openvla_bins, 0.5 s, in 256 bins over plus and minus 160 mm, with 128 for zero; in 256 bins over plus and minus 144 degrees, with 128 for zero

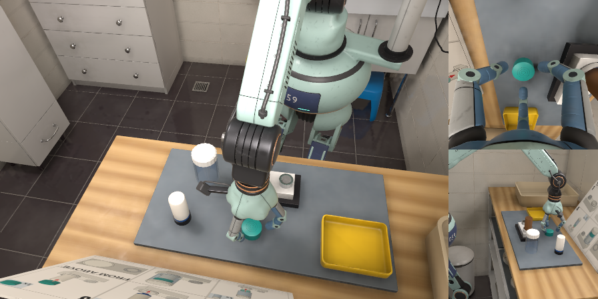R 57 153 679, 6 64 76, 63 -62 48, 58, tips 0 -37 146, 32 18 146, -32 18 146. Base. Camera 670, -5 -65 -76

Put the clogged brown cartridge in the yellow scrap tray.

127 62 88 128 129 129 105 128 128 128 128 128 128 128 128 128 128 128 128
